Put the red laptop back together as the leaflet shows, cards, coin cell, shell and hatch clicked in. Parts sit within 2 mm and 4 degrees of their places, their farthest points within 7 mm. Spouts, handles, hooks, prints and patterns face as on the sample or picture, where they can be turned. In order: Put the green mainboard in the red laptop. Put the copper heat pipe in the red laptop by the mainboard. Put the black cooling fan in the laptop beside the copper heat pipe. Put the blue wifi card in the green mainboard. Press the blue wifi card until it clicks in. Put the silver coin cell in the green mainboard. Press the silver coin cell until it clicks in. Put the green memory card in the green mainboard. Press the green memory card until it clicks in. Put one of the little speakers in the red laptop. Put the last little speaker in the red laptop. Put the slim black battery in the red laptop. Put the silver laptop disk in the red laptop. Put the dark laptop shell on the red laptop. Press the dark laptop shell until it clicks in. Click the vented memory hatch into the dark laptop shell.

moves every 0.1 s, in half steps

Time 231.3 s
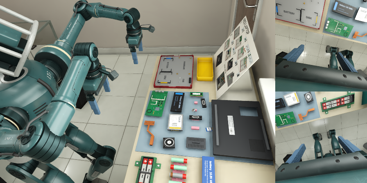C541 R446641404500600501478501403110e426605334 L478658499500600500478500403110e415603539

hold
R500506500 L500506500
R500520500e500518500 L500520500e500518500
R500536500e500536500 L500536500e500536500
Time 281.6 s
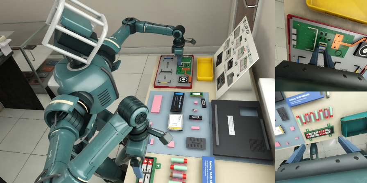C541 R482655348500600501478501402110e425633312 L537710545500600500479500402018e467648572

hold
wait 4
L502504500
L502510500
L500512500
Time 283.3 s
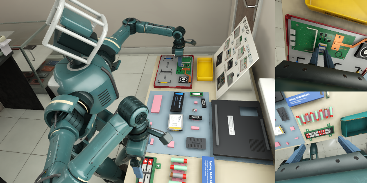C541 R482655348499600501478501403110e425633312 L537711545500600500479500402018e467648572

hold
L498504500
L498508500
hold
hold
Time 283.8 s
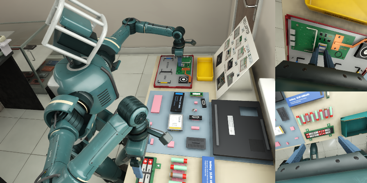C541 R482655348500600501478501402110e425633312 L537711545501600500479500402018e467648572

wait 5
L498502502
L498500502
L500498500
L500498500
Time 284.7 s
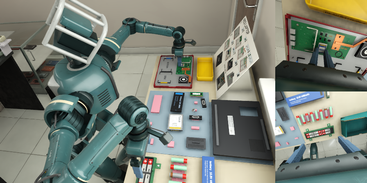C541 R482655348499600501478501402110e425633312 L537711545500600500479500402018e467648572

L500502500
L500508500
L500506500
hold
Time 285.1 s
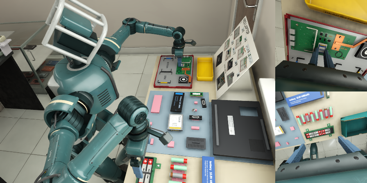C541 R482655348500600501478501402110e425633312 L537712545500600500479500402018e467648572

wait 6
L500500500500500500510
L500500500500500500505
hold
hold
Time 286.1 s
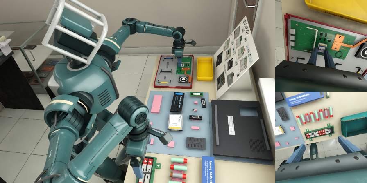C541 R482655348500600501478501402110e425633312 L537712545500600500479500402023e467648572

hold
L500496500
L500492500
L500490500
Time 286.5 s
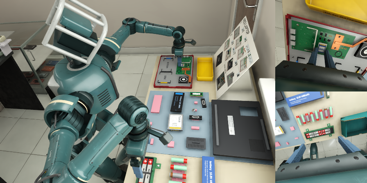C541 R482655348500600501478501402110e425633312 L537711545500600500479500402023e467648572

L500492500
hold
hold
L500500500500500500485
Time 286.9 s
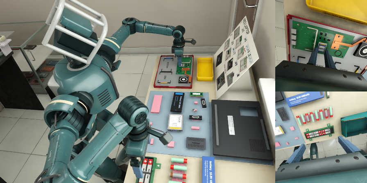C541 R482655348500600501478501402110e425633312 L537710545500600500479500402021e467648572

hold
hold
hold
hold
L506504499
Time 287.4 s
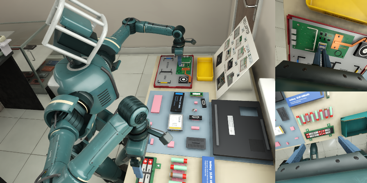C541 R482655348500600501478501402110e425633312 L537710545500600500479500402006e467648572

L510508499
L508514499
L502516500
L500516500
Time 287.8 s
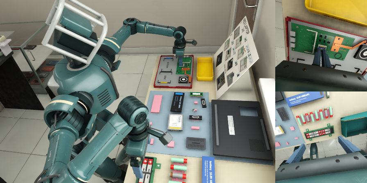C541 R482655348500600501478501402110e425633312 L538711545500600500479500402006e468648571

L500524500
L500530500
L498534500
hold
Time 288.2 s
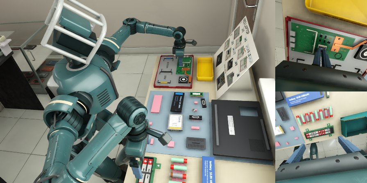C541 R481655348500600501478501402110e425633312 L538712545501600500479500402006e468648571

hold
L500532500
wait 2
L500522500
L500510500
L500484498
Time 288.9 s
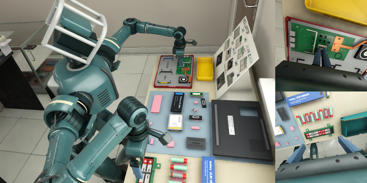C541 R482655348500600501478501403110e425633312 L538712545500600500479500402006e468649571

L501458494500500500526
L501446474500500496500
L498456450497500490500
L498476424496500486500
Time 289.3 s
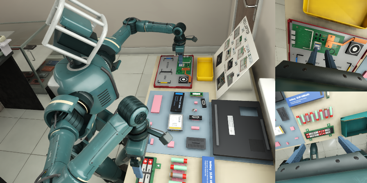C541 R482655348500600501478501403110e425633312 L538703539503600499478500402030e468648571

L497490404496500482500e514494496
L498498392496500482500e521496494
L497500388496500480500e531500487
L498500390496500480500e538504482
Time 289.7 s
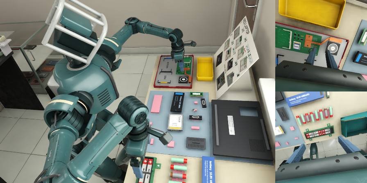C541 R482655348499600501478501402110e425633312 L537701517517599497479501402032e473647569

L498498392494500483500
L498500390494500483500
L498500392496500480500
L498498390496500480500
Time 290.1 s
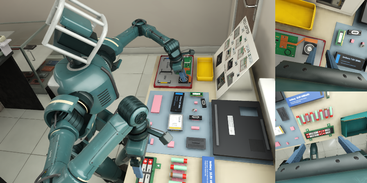C541 R482655348500600501478501402110e425633312 L537701494531595494479500402032e484649563

L496498390494500481500
L496500392494500481500e566508438
L496500390496502480500
L498498390496502480500
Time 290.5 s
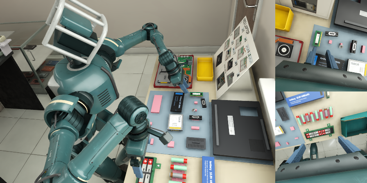C541 R482655348500600501478501402110e425633312 L536701473543590491479500402032e498651549

L497502398496500482500
L496512414496500484500
L499522436497500488500
L498526466
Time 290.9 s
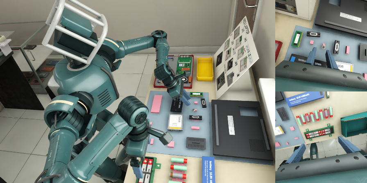C541 R482655348500600501478501402110e425633312 L535702452553584488478500402032e508656532

L499524488
L500514498
hold
hold
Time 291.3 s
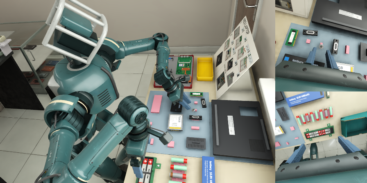C541 R482655348500600501478501402110e425633312 L535706449554583488479500402032e509658531

L500500502
hold
hold
hold
L504506500
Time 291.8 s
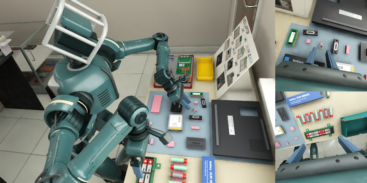C541 R482655348500600501478501402110e425633312 L535706449554583488478500402032e508658531

L508512499
L514520496500502500500e502498496
L517526494500504500500e501502494
L518522496
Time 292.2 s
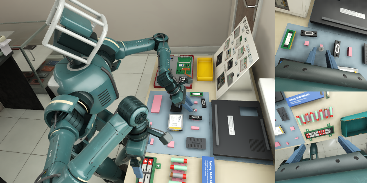C541 R482655348500600501478501402110e425633312 L538710448554583487477500403032e509659530

L512520499
L508514499
L506510497
L506506499
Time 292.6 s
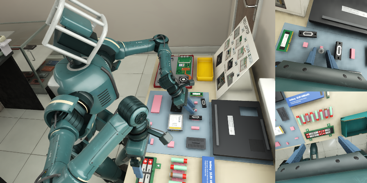C541 R482655348500600501478501402110e425633312 L540714448554583487477500403032e508660530

L502502500
hold
L500500500500500500482
hold
hold
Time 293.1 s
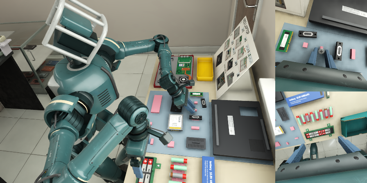C541 R482655348500600501478501402110e425633312 L540714448554583487477500403025e508660530

hold
L500498500
L500490500
L500476500
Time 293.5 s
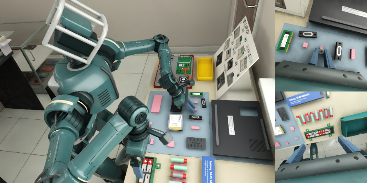C541 R482655348500600501478501402110e425633312 L540713448554583487477500403018e509660530

L500460504502504500500
L499450512504508502500
L497456525506516503500
L496472539508526503500
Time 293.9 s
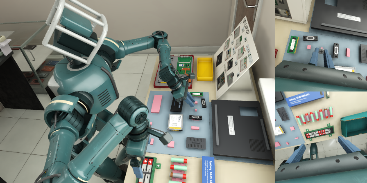C541 R482655348500600501478501402110e425633312 L540704451552584486470502405018e508655534

L497488547511532505500
L496496551511534505500
L496500553511534505500
L494500555513534507500e462482553
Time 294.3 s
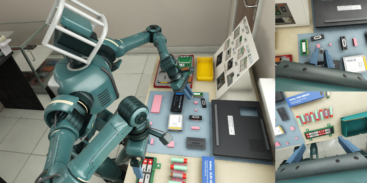C541 R482655348500600501478501402110e425633312 L539702460547586481450508414018e500652546

L494502553513534507500e463478546
L496502553513536505500e461486545
L496502553513536505500e464492536
L496500553513534505500
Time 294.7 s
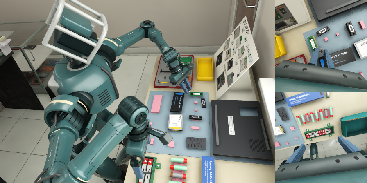C541 R482655348499600501478501402110e425633312 L538702473536591478427513433018e492648556

L494500555513534505500
L494502555513536505500
L494502555513536507500
L496502555513536507500
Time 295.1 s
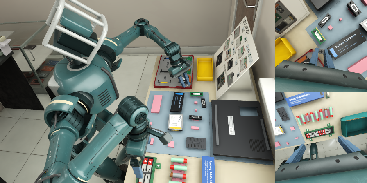C541 R482655348500600501478501402110e425633312 L536702485527594478412515456018e484647562

L496500555513536505500
L494500555513534505500
L494502555513534505500
L496502555513536505500
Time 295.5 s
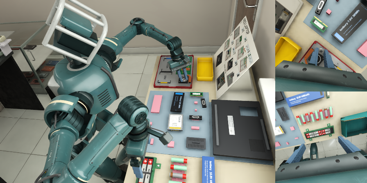C541 R482655348500600501478501402110e425633312 L535703497518596481403514482018e479647566

L494502557513536505500
L494500555513534505500
L494500557513536505500
L496500557513536505500
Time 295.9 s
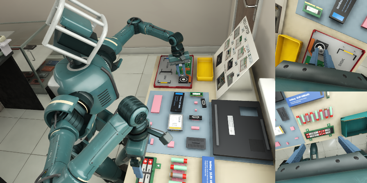C541 R482655348500600501478501402110e425633312 L534703509510599486401511509018e474647568

L496502557513536507500
L496502555515534506500
L496504557515534504500
L496508555513534505500
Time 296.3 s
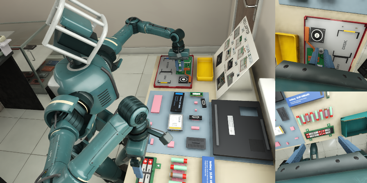C541 R482655348500600501478501402110e425633312 L534703521503600494407505535018e472647569

L495516549511530505500
L496524539508524503500
L498528522504514502500
L499524508502506500500
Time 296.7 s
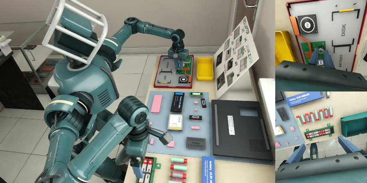C541 R482655348500600501478501402110e425633312 L533707529500600500414500551018e470647570

L500514502
hold
hold
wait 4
L500502500500498500500
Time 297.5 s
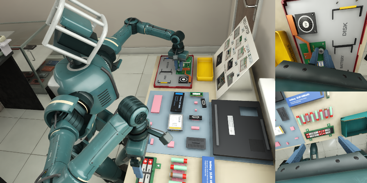C541 R482655348500600501478501402110e425633312 L533710530500600500415500552018e470647570

L500504500
L500508500500498500500
L500510500
L500510500
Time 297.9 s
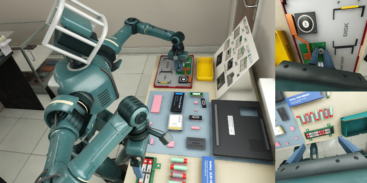C541 R482655348500600501478501402110e425633312 L533711530500600500414500551018e470648570

L500508500
hold
hold
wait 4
L500500500500500500510
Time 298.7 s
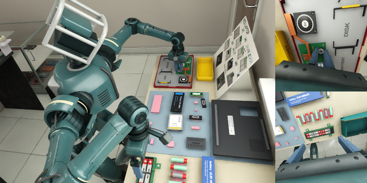C541 R482655348500600501478501402110e425633312 L533712530500600500414500551018e470648570

L500500500500500500505
hold
L502496500
L502492500
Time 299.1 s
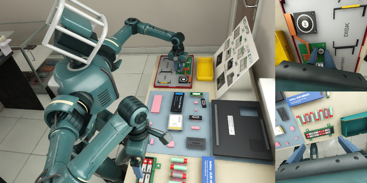C541 R482655348500600501478501402110e425633312 L533712530500600500414500551023e470648570

L500490500
L500490500
hold
hold
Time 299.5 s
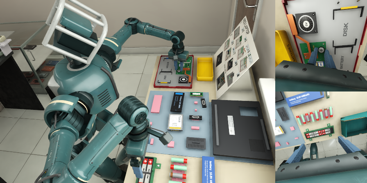C541 R482655348500600501478501402110e425633312 L533710530500600500414500551023e470648570

L500500500500500500484
hold
hold
hold
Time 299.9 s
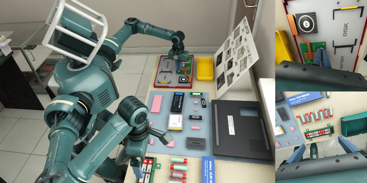C541 R482655348500600501478501402110e425633312 L533710530500600500414500551005e470648570

L500502500
L500508500
L500514500
L500518502
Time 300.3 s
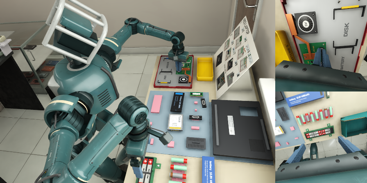C541 R482655348500600501478501402110e425633312 L533711530500600500414500551005e470648570

L500520500e504496502
L498528502
L498532500
L498534502
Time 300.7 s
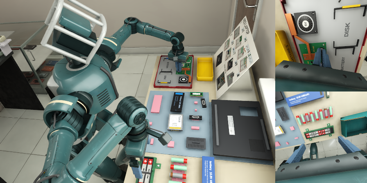C541 R482655348500600501478501402110e425633312 L533712530502600500414501551005e470647570

hold
hold
L498524500
L498510500
L500486500
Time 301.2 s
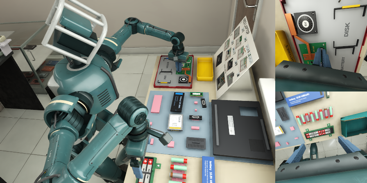C541 R482655348499600501478501403110e425633312 L533711530500600500414500551005e471647570

L502460496
L506448477498496500500
L511456456498492500540
L520476431500488500540
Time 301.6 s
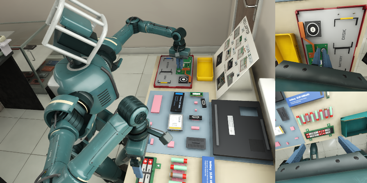C541 R482655348500600501478501403110e425633312 L534703525500600499413500549008e473646569

L526488413500486500540
L529498402500484500540e575494453
L531500398500482500540e576494445
L531500398500484500540e574498439
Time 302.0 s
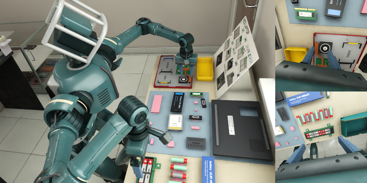C541 R482655348500600501478501402110e425632312 L541701502500600500407500536048e488645559

L529502400500484500536e567500436
L529502400500484500500e563500433
L528504406500484500500e557502431
L522516423500486500500e544504441
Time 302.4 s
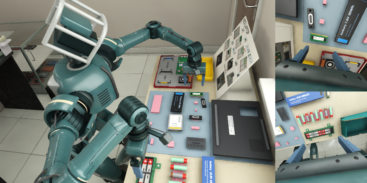C541 R482655348499600501478501402110e425633312 L547702481500600500403500525080e502645544

L514526444500490500500
L509528469
L503522490
L502512500
